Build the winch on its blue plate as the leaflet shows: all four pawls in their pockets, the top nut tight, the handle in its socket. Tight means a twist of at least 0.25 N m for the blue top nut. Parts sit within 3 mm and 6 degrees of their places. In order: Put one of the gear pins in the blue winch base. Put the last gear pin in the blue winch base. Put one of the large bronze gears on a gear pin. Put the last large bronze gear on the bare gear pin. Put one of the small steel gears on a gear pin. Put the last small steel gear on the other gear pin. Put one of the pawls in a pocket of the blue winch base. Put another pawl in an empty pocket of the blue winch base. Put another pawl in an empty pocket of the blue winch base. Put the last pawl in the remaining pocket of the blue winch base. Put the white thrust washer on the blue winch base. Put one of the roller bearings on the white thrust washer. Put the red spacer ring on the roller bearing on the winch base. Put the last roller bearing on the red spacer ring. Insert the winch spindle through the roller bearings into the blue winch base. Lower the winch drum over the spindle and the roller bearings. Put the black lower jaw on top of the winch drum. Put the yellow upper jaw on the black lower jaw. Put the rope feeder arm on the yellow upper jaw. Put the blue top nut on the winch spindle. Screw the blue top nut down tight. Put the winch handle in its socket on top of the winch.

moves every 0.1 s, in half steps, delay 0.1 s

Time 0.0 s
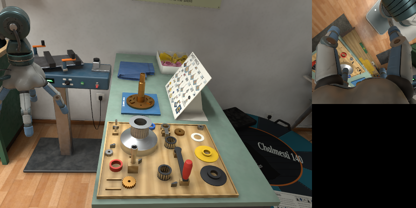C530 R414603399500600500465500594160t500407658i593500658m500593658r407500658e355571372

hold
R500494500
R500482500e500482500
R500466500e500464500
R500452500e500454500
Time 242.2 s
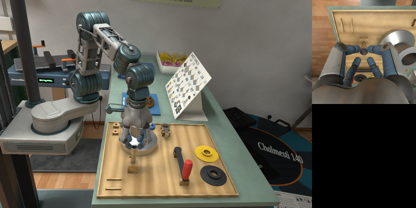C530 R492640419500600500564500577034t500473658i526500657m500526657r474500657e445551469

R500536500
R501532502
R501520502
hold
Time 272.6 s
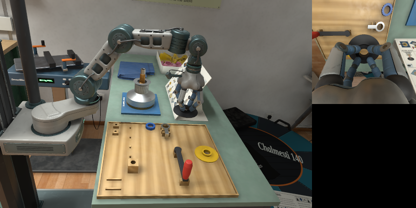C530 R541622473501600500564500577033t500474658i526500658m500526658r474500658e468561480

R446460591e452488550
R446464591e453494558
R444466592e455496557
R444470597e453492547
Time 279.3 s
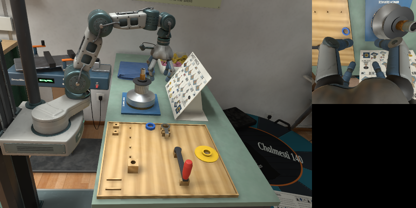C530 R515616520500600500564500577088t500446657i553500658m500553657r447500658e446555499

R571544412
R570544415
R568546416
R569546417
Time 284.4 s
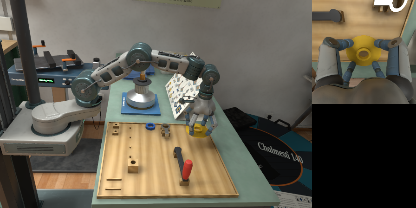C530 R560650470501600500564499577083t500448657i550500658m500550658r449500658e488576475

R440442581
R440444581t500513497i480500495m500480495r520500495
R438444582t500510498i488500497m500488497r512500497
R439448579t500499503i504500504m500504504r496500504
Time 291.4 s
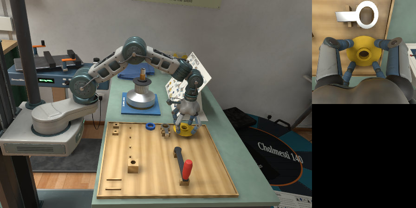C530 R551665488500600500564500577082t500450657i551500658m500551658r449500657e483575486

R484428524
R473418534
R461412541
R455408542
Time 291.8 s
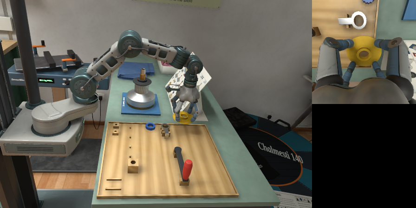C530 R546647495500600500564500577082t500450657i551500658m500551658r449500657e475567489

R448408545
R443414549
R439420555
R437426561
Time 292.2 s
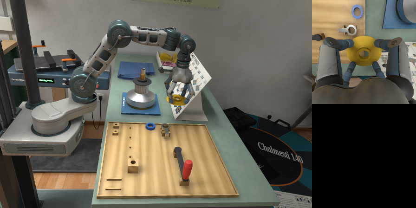C530 R536631504500600500564500577082t500450657i551500658m500551658r449500657e466561492

R435434566
R433442571e448486530
R432450574e449490533
R432456578e459488520
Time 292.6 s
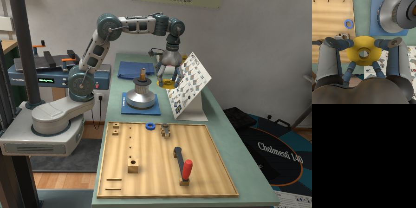C530 R520616520500600500564500577082t500450657i551500658m500551658r449500657e452556499

R438466573e472486501
R445474564e489484485
R447482558e499486474
R445490559e502488471
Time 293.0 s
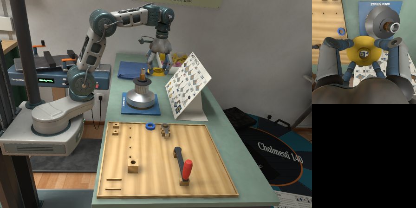C530 R508609535500600500564500577082t500450657i550500658m500551658r449500657e448554498

R445498559e495494485
R446502556e483498505
R447506554
R456508548
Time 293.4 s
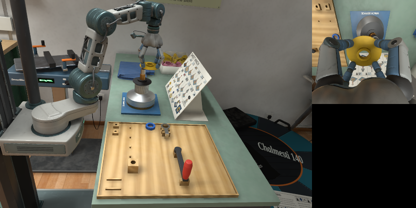C530 R497608547500600500564500577082t500450657i550500658m500551658r449500657e445553498

R465516535e489498509
R477522521
R486522508
R493516503
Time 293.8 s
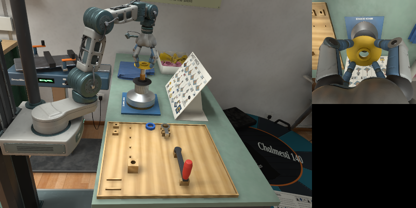C530 R492612552500600500564500577082t500450657i550500658m500551658r449500657e444552499

hold
hold
hold
R502510499
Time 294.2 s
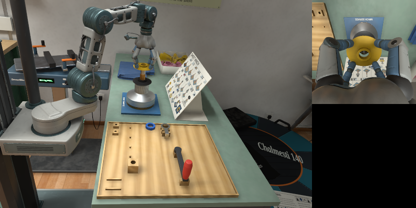C530 R492613552500600500564500577082t500450657i550500658m500551658r449500657e443552499

R500524500
R500532500
R500532500
R500528500
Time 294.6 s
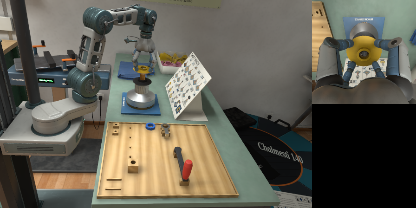C530 R492618552500600500564500577082t500450657i550500658m500551658r449500657e443552499

R500526500
R500524500
R500524500
R499526498
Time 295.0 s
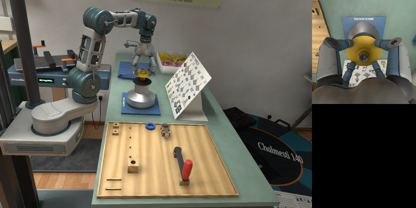C530 R492624552500600500564500577082t500450657i550500658m500551658r449500657e443552499

R500530500
R500530500
R500526500
R499516498
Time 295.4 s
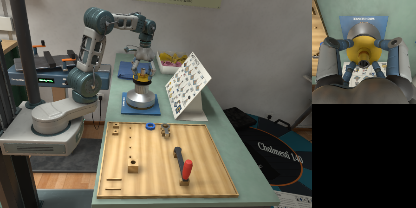C530 R492630552500600500564500577082t500450657i550500658m500551658r449500657e444553500

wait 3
R500500500t500512498i481500496m500481496r519500496
Rt500505499i491500498m500491498r509500498
Rt500496500i503500500m500502500r498500500
Rt500493500i507500500m500506500r494500500
Rt500492500i508500500m500507500r493500500
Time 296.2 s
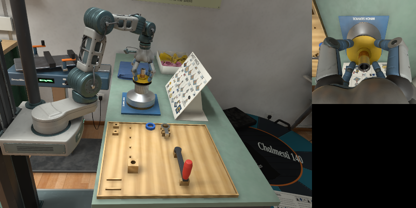C530 R492631552500600500564500577084t500449657i551500658m500551657r449500657e444553500

Rt500495500
Ri503500500m500503500r497500500
Rm500501500
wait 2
R500472500
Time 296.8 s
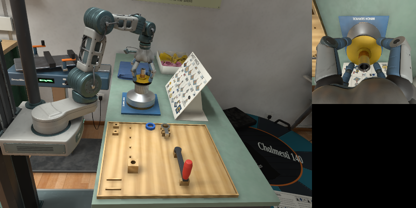C530 R492631552500600500564500577096t500442657i558500658m500557657r443500657e444553500

R500444500
R501422497
R502420490500502500500t500494500i506500500m500506500r494500500
R504434465500508500500
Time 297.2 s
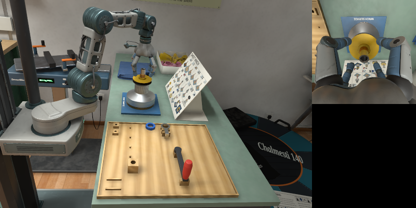C530 R492619552500600500564500577096t500442657i558500658m500558657r442500657e443552498

R509458435500514500500
R516490408498518501500t500491500i510500500m500510500r490500500
R524516395498522501500t500492500m500509500r491500500
R533536396500524500500
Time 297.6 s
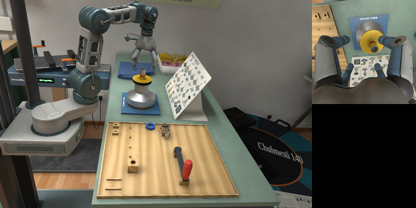C530 R494613538500600500572500570114t500433657i566500658m500566658r434500658e440550488

R539546400500526500500
R543554404498524501500
R547556407498524501500
R548560411500524500500
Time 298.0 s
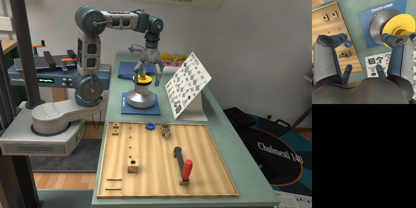C530 R501621520500600500582500557123t500429657i571500658m500571658r429500657e440550482

R551562412500524500500
R552564414500524500500
R551566418499526498500
R551572423499528498500
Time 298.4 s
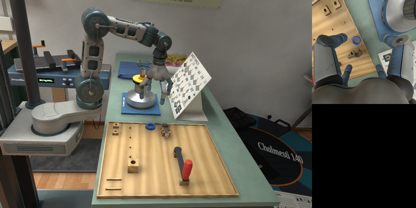C530 R513636499499600501592500540123t500429657i571500658m500571658r429500657e449550476

R553576431499530498500
R549580448500530500500
R544580465500528500500
R532566488499524498500
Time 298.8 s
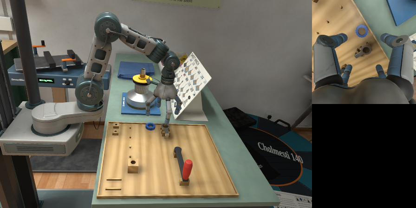C530 R523652486499600501598501520123t500429657i571500658m500571658r429500657e463554474

R520548506499518498500
R509524511499510498500
hold
hold
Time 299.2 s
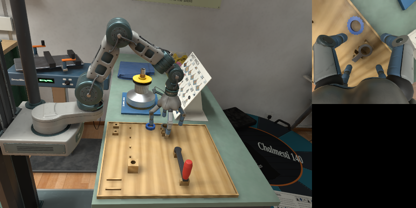C530 R527661486499600500600501510123t500429657i571500658m500571658r429500657e468556476

hold
hold
R498512501500498500500
R498524501500496500500
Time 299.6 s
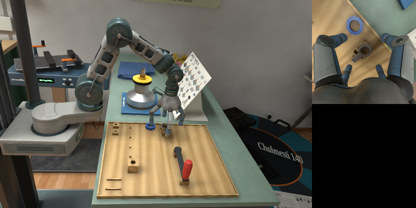C530 R527661486500600500600500509123t500429657i571500658m500571658r429500657e468556476

R498528501
R500522500
R500512500
hold
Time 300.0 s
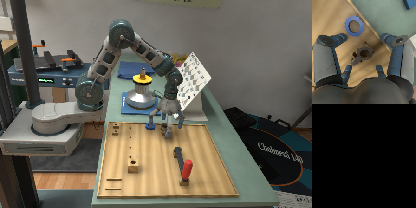C530 R527666486499600500599501511123t500429657i571500658m500571658r429500657e470557476

hold
Rt500506500i496500500m500495500r505500500
hold
Rt500506500r505500500
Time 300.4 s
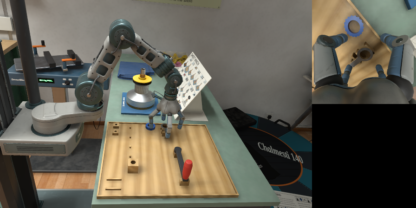C530 R526666486499600500599501511119t500432657i570500658m500569658r431500657e470557476

Rt500506500i496500500m500495500r505500500
Rt500506500i496500500m500495500r501500500
Rt500506500i496500500m500495500r499500500
Rt500505500i496500500m500495500
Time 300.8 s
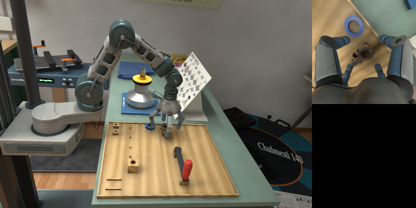C530 R526666486500600500599500511104t500440657i565500658m500563658r434500657e470557476

Rt500505500i496500500m500495500
Rt500505500i496500500m500495500
Rt500505500i496500500m500495500
Rt500505500i496500500m500495500
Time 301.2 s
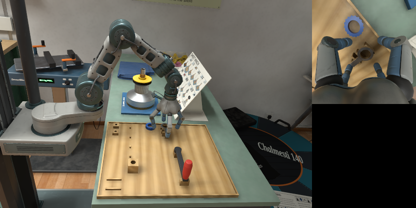C530 R526666486500600500599500511093t500446657i561500658m500558658r433500657e470557476

Rt500505500i495500500m500495500
Rt500505500i495500500m500495500
Rt500505500i495500500m500495500
Rt500505500i495500500m500495500
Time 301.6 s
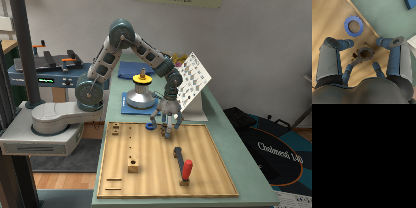C530 R526666486500600500599500511082t500452657i556500658m500552658r433500657e470557476

Rt500505500i495500500m500495500
Rt500505500i495500500m500495500
Rt500505500i495500500m500495500
Rt500505500i494500500m500495500
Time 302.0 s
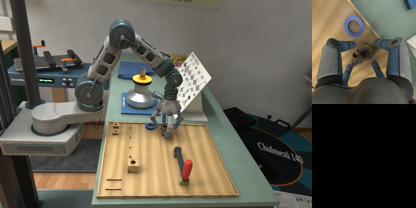C530 R526666486500600500599500511072t500457657i551500658m500548658r433500657e470557476

Rt500505500i494500500m500495500
Rt500505500i494500500m500494500
Rt500505500i494500500m500495500
Rt500505500i494500500m500495500
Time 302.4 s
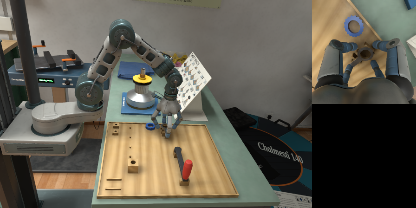C530 R526666486500600500599500511058t500464657i544500658m500541658r433500657e470557476

Rt500505500i494500500m500495500
Rt500505500i494500500m500495500
Rt500505500i494500500m500495500
Rt500505500i494500500m500495500
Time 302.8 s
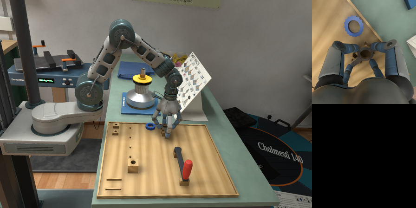C530 R526666486500600500599500511048t500469657i538500658m500536658r433500657e470557476

Rt500499500i499500499m500495500
Rt500498500m500495500
Rt500503499i494500498m500496498r505500500
Rt500510497i485500496m500488495r515500500
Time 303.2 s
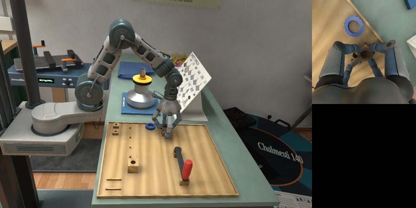C530 R526666486500600500599500511043t500470657i536500657m500532658r433500657e470557476

Rt500515494i477500492m500481491r524500499
Rt500515494i477500491m500479491r525500498
Rt500514494i477500491
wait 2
R500478500
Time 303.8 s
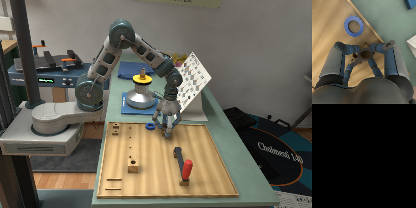C530 R526666486499600500599501511039t500473657i534500657m500531657r435500658e470557476

R500456500
R495440504500502500500
R491436510500506500500
R482428528500514500500
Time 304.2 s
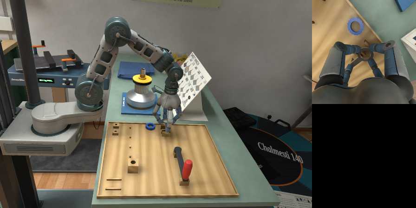C530 R526657487500600500599500510039t500473657i534500657m500531657r435500658e466555476

R471422543500522500500
R461420556500526500500e441486526
R459420562500530500500t500513495i477501491r524501498e442490528
R456422568500532500500i477501491r524501498
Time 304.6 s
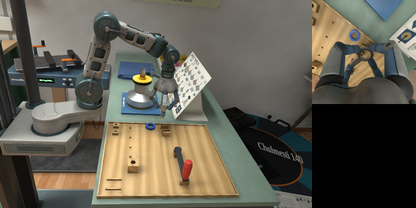C530 R519639498501600500600499491039t500473657i534500657m500531657r435500658e452551480

R454426568499534503500i477501491r524502498
R453430573499534503500i477502491r523502498
R455434577501534502500i477502490r523502498
R455438581500534500500i477502490r524502498
